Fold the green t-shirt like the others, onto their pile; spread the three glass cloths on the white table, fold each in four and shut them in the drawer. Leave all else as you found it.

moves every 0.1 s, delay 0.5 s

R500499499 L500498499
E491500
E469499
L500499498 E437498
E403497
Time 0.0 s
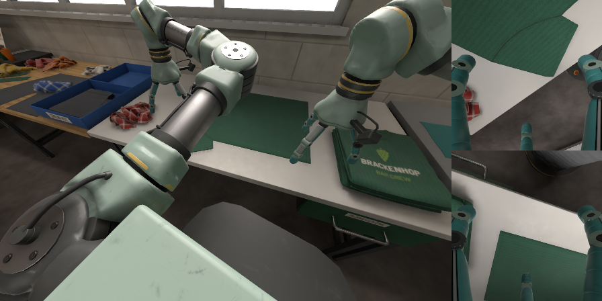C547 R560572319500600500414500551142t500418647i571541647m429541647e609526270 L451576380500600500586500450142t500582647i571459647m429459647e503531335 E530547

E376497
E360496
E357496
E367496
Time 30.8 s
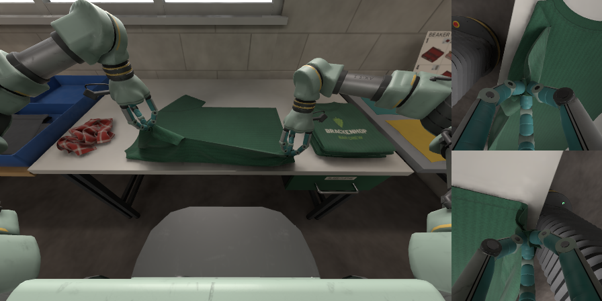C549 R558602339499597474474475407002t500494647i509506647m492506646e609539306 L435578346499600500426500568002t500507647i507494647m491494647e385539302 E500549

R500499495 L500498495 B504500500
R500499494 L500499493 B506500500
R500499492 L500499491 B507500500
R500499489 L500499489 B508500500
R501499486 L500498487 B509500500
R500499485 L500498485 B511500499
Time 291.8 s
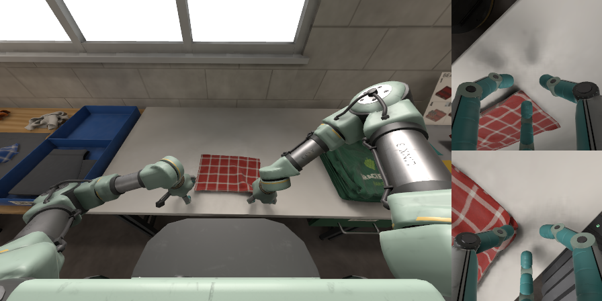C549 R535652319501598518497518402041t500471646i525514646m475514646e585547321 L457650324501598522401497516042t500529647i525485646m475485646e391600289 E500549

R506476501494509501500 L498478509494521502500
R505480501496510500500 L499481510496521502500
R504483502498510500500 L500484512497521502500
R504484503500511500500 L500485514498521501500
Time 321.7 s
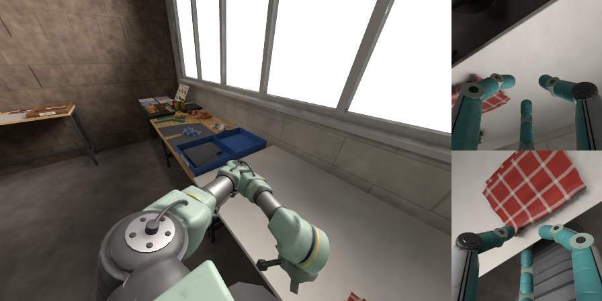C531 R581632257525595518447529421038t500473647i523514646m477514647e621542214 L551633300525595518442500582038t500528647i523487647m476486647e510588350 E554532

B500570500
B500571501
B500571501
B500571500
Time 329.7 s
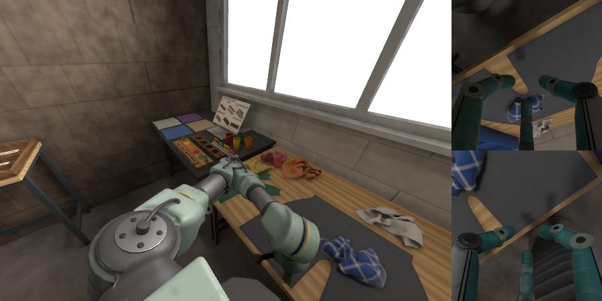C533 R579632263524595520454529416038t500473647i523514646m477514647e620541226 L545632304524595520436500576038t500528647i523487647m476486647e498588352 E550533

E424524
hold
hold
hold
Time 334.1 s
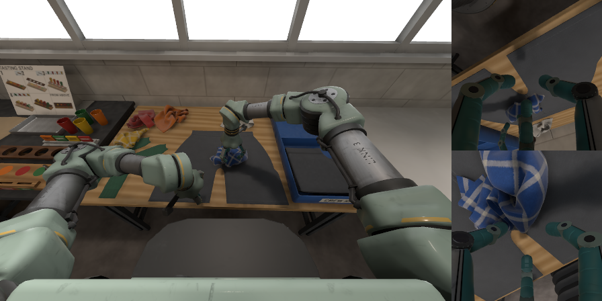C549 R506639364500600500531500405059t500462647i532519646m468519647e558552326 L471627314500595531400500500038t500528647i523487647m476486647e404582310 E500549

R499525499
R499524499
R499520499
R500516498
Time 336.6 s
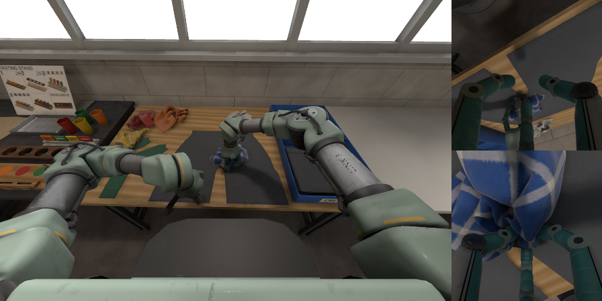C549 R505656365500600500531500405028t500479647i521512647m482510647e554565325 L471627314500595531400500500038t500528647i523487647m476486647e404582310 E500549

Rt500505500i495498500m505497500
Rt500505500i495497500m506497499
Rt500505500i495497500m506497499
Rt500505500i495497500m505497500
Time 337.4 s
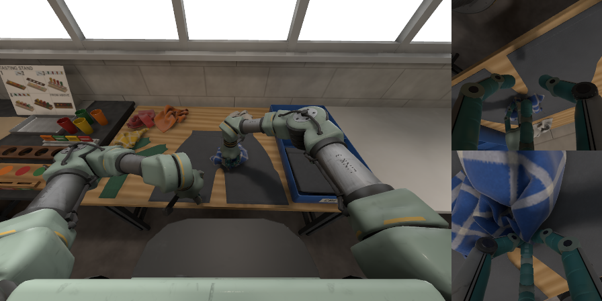C549 R505656365500600500531500405004t500491647i511507647m493504647e554565325 L471627314500595531400500500038t500528647i523487647m476486647e404582310 E500549

Rt500520487i475485482m525486481
Rt500525483i468481475m532482473
Rm531482474
hold
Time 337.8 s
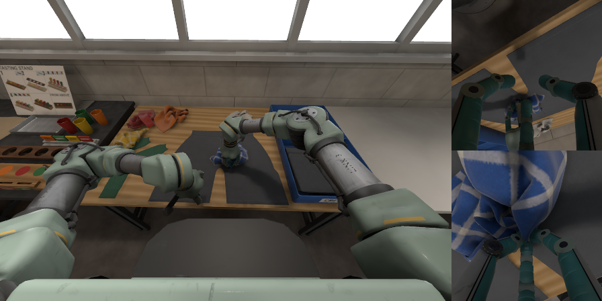C549 R505656365500600500531500405001t500493649i510507649m494503649e554565325 L471627314500595531400500500038t500528647i523487647m476486647e404582310 E500549

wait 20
R501496499
R501493499
R501487500
R500484500
R501481500
R501480500
R501480500
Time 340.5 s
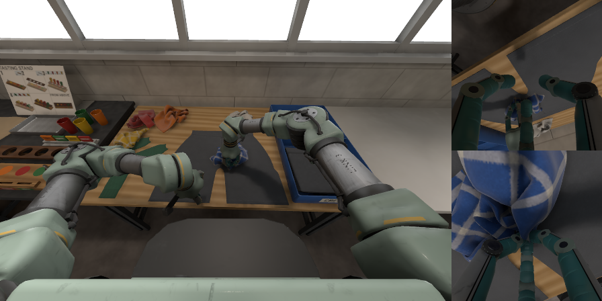C549 R505656365500600500531500405000t500494648i510506648m496503648e554565325 L471627314500595531400500500038t500528647i523487647m476486647e404582310 E500549

R501480500
R501480500
R501480500
R500483500
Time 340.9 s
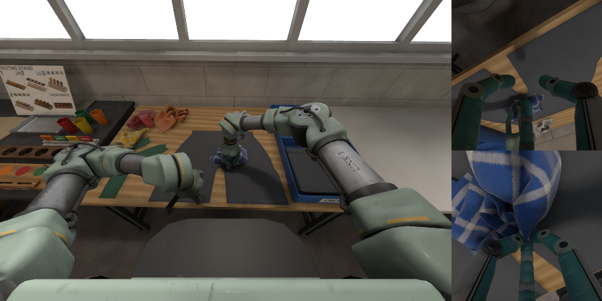C549 R505652365500600500531500405000t500494648i510506648m496503648e555562325 L471627314500595531400500500038t500528647i523487647m476486647e404582310 E500549

R500486500
hold
hold
hold
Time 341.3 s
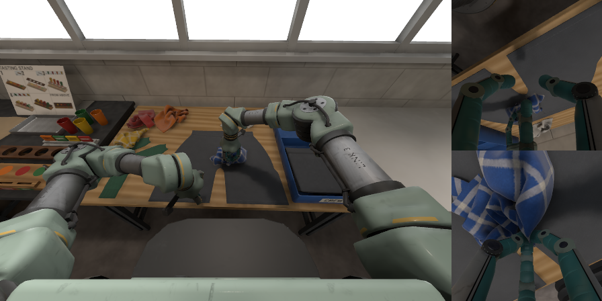C549 R505646366500600500531500405000t500494648i510506648m496503648e556557326 L471626314500595531400500500038t500528647i523487647m476486647e404582310 E500549

hold
hold
hold
hold
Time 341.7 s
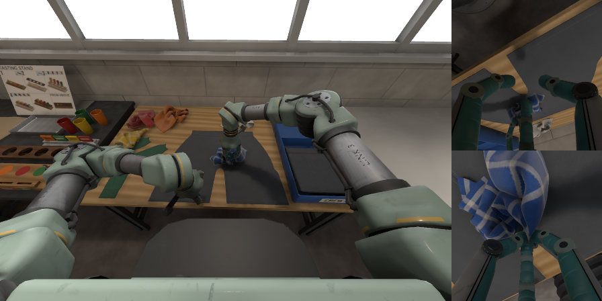C549 R505642366500600500531500405000t500494648i510506648m496503648e556554326 L471626314500595531400500500038t500528647i523487647m476486647e404582310 E500549

R501492501501500501500
R500485503502500501500
R499475507504500502500
R498468509505500502500
R499463510506500502500
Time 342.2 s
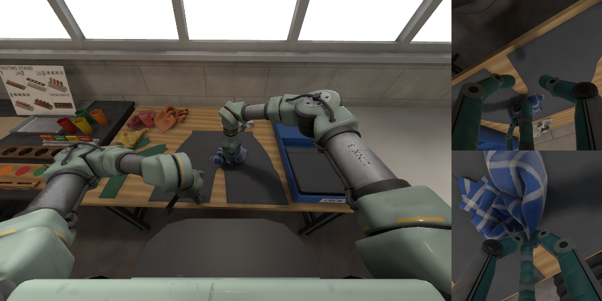C549 R505641366500600500531500405000t500494648i510506648m496503648e556554326 L471627314500595531400500500038t500528647i523487647m476486647e404582310 E500549

R499460509506500502500
R500459508506500502500
R499458505506500502500
R500458503506500502500
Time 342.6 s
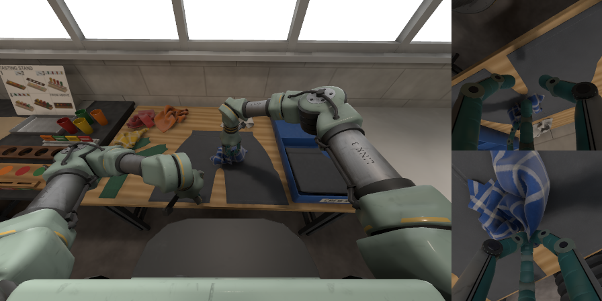C549 R504637368499600503531503405000t500494648i510506648m496503648e557552326 L471627314500595531400500500038t500528647i523487647m476486647e404582310 E500549

R500458501506500502500
R501458500506500502500
R501458499506500502500
R502457498506500502500
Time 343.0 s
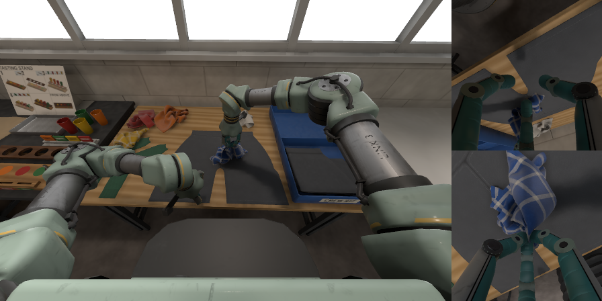C549 R504624371497600509531510405000t500494648i510506648m496503648e559544325 L471626314500595531400500500038t500528647i523487647m476486647e404582310 E500549

R502457498505500502500
R502457498505500502500
R502458498505500502500
R502458498506500503500
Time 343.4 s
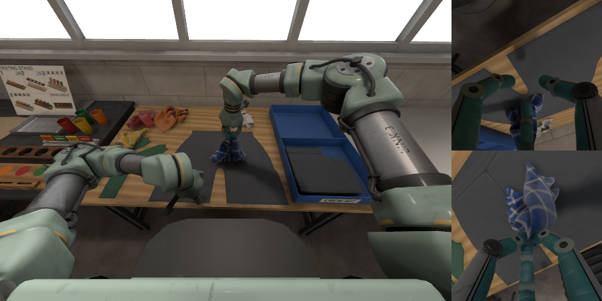C549 R504611372495599516531517406000t500494648i510506648m496503648e562536324 L471626314500595531400500500038t500528647i523487647m476486647e404582310 E500549

R502458497506500503500
R503458497506500502500
R503458497505500502500
R503458495505500502500
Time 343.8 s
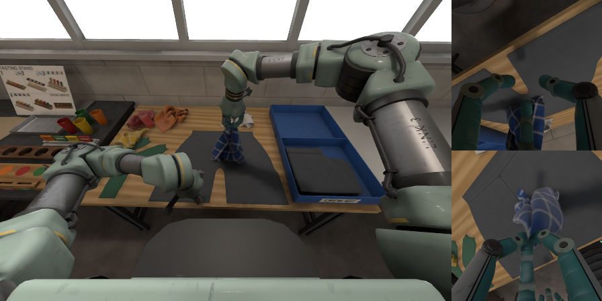C549 R504598372492597522530523407000t500494648i510506648m496503648e566527322 L471626314500595531400500500038t500528647i523487647m476486647e404582310 E500549

R503458493504500502500
R504459491504500501500
R505459490504500501500
R505460488504500501500
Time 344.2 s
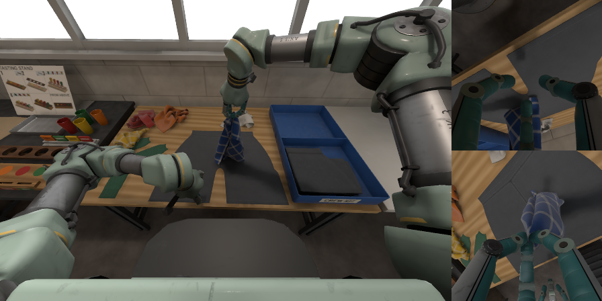C549 R504585372490595528529530409000t500494648i510506648m496503648e570520318 L471626314500595531400500500038t500528647i523487647m476486647e404582310 E500549

R506460486504500501500
R506461485504500501500
R506462484504500502500
R505467486
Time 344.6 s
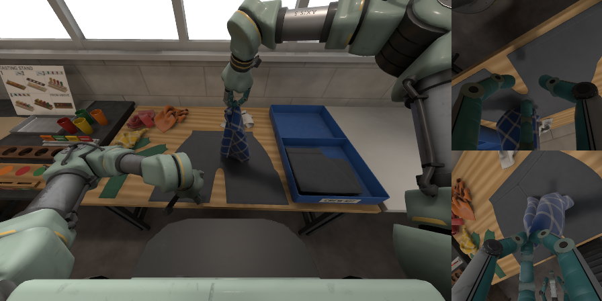C549 R505571371488594533529535411000t500494648i510506648m496503648e572512315 L471626314500595531400500500038t500528647i523487647m476486647e404582310 E500549

R505473488502500501500
hold
R502491496501500500500
hold
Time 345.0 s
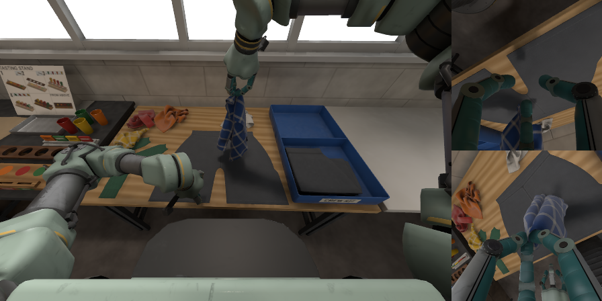C549 R507559367487592537528539413000t500494648i510506648m496503648e575505310 L471626314500595531400500500038t500528647i523487647m476486647e404582310 E500549

hold
hold
hold
hold
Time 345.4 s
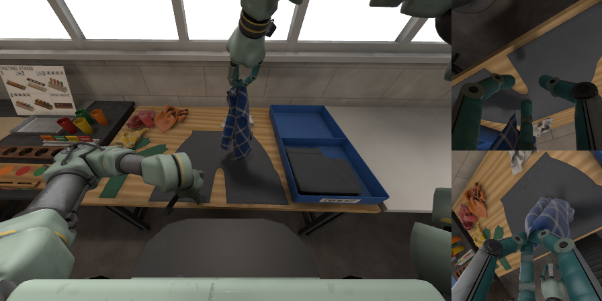C548 R508551364486591539528542413000t500494648i510506648m496503648e578501306 L471626314500595531400500500038t500528647i523487647m476486647e404582310 E500549

hold
hold
hold
hold
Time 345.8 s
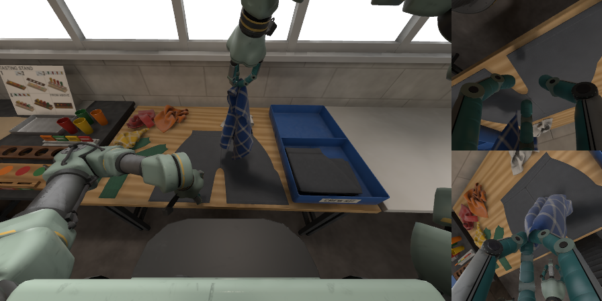C549 R508551364486591540528542414000t500494648i510506648m496503648e578500306 L471627314500595531400500500038t500528647i523487647m476486647e404582310 E500549

R500499498
hold
hold
hold
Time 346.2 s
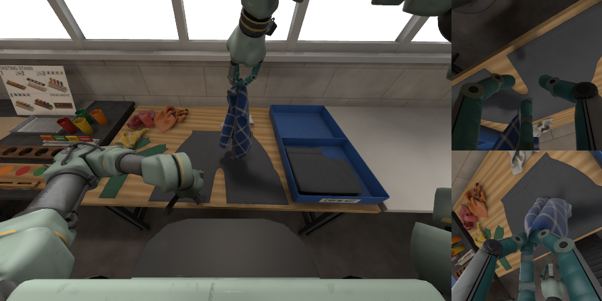C549 R508551364486591540528542414000t500494648i510506648m496503648e578500306 L471626314500595531400500500038t500528647i523487647m476486647e404582310 E500549

hold
hold
hold
hold
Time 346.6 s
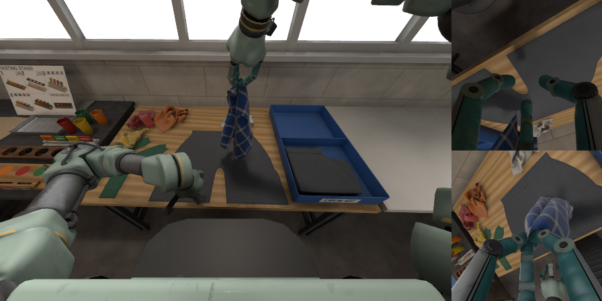C549 R508551364486591540528542414000t500494648i510506648m496503648e578500306 L471626314500595531400500500038t500528647i523487647m476486647e404582310 E500549

hold
hold
hold
hold
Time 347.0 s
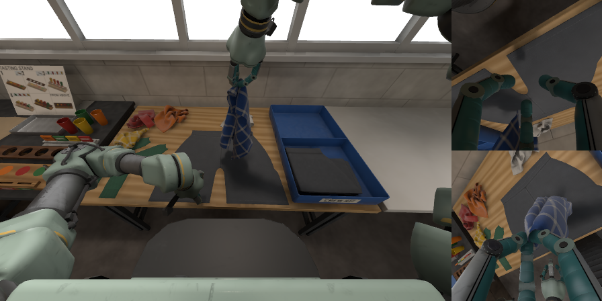C549 R508551364486591540528542414000t500494648i510506648m496503648e578500306 L471626314500595531400500500038t500528647i523487647m476486647e404582310 E500549

hold
hold
hold
hold
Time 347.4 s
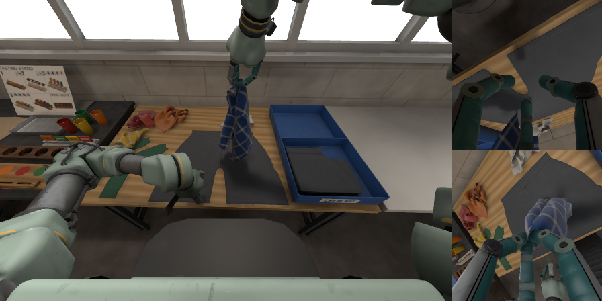C549 R508551364486591540528542414000t500494648i510506648m496503648e578500306 L471626314500595531400500500038t500528647i523487647m476486647e404582310 E500549

hold
hold
hold
hold
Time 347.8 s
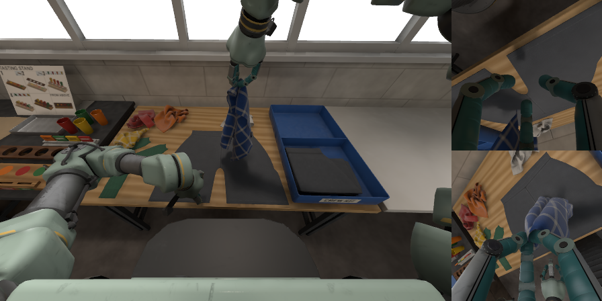C549 R508551364486591540528542414000t500494648i510506648m496503648e578500306 L471626314500595531400500500038t500528647i523487647m476486647e404582310 E500549

hold
hold
hold
hold
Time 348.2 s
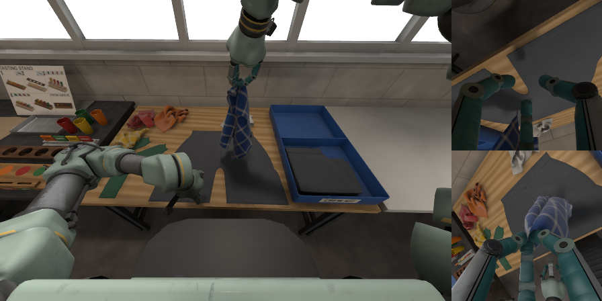C549 R508551364486591540528542414000t500494648i510506648m496503648e578500306 L471626314500595531400500500038t500528647i523487647m476486647e404582310 E500549

hold
hold
hold
hold
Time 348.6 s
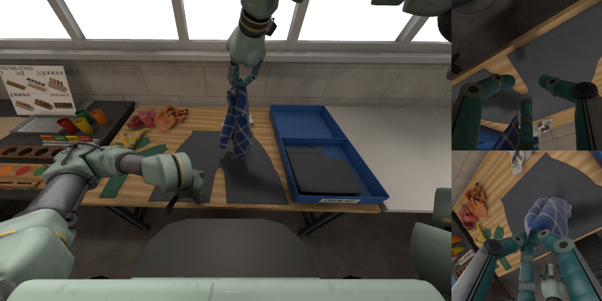C549 R508551364486591540528542414000t500494648i510506648m496503648e578500306 L471626314500595531400500500038t500528647i523487647m476486647e404582310 E500549

hold
hold
hold
hold
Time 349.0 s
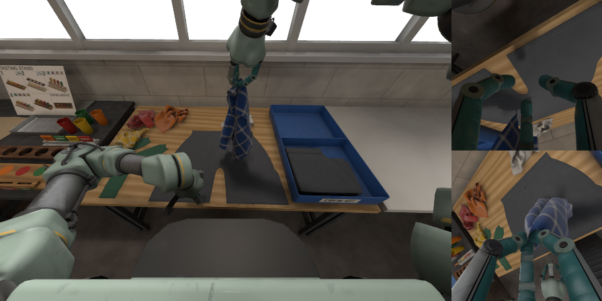C549 R508551364486591540528542414000t500494648i510506648m496503648e578500306 L471626314500595531400500500038t500528647i523487647m476486647e404582310 E500549

hold
hold
hold
hold
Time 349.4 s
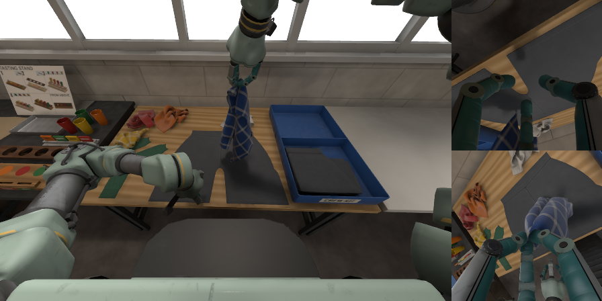C549 R508551364486591540528542414000t500494648i510506648m496503648e578500306 L471626314500595531400500500038t500528647i523487647m476486647e404582310 E500549

hold
hold
hold
hold
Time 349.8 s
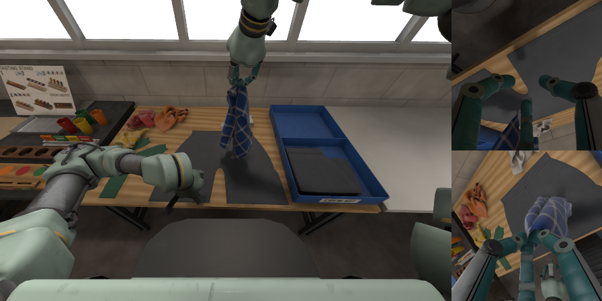C549 R508551364486591540528542414000t500494648i510506648m496503648e578500306 L471626314500595531400500500038t500528647i523487647m476486647e404582310 E500549

hold
hold
hold
hold
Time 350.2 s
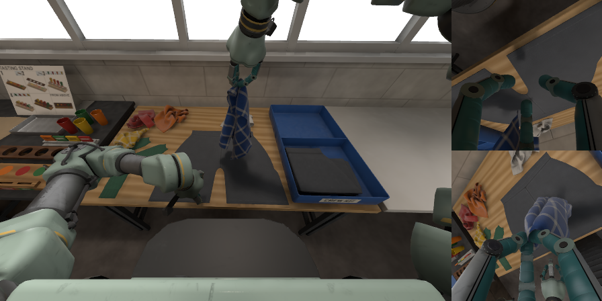C549 R508551364486591540528542414000t500494648i510506648m496503648e578500306 L471626314500595531400500500038t500528647i523487647m476486647e404582310 E500549

hold
hold
hold
hold
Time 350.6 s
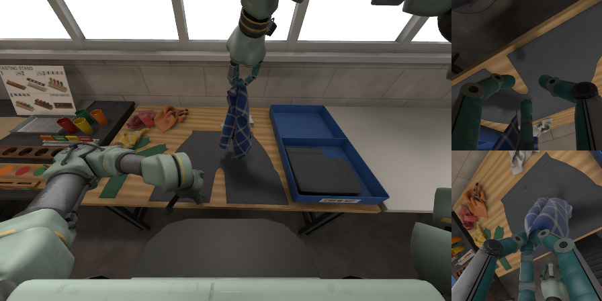C549 R508551364486591540528542414000t500494648i510506648m496503648e578500306 L471626314500595531400500500038t500528647i523487647m476486647e404582310 E500549

hold
hold
hold
hold
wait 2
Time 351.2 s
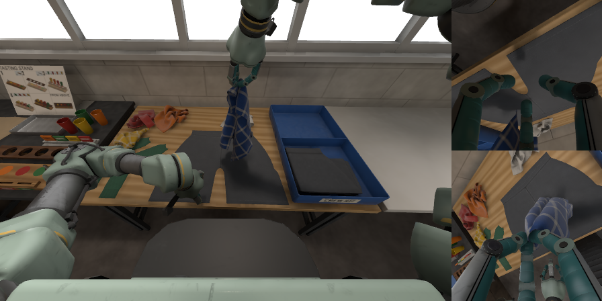C549 R508551364486591540528542414000t500494648i510506648m496503648e578500306 L471626314500595531400500500038t500528647i523487647m476486647e404582310 E500549

hold
hold
B501505500
B502513500
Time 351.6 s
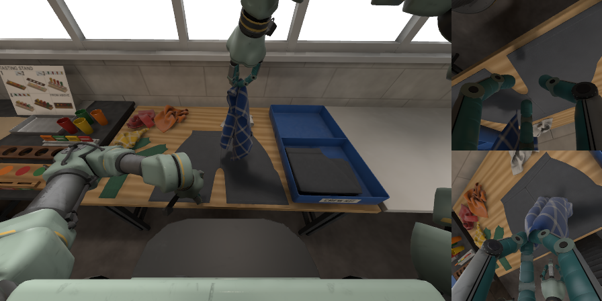C549 R508551364486591540528542414000t500494648i510506648m496503648e578500306 L471626314500595531400500500038t500528647i523487647m476486647e404582310 E500549

B504523500
B506533500
B508542500
B509549501
B510554501
B510559500
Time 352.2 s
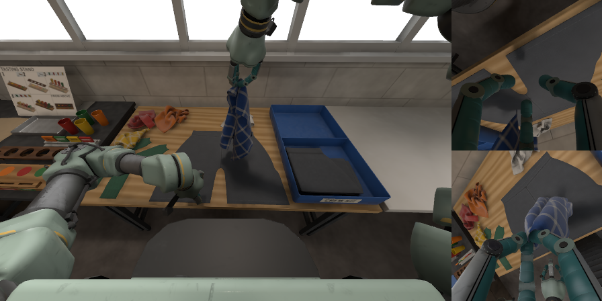C548 R508551364485591540528542414000t500494648i510506648m496503648e576500306 L470626314500595531400500500038t500528647i523487647m476486647e402582310 E500549

B511562500
B512564500
B512564501
B511564501
